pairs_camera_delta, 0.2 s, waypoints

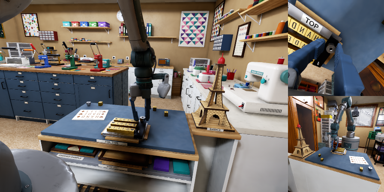R 6 91 634, 4 95 31, 99 -9 14, 30. Base. Camera 340, 3 -95 -30

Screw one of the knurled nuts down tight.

position x=-1 y=-3 z=+6 rotation rx=+0.9 ry=-27.0 rz=-8.7 | base forward=+0 left=+0 turn_left=+0.0
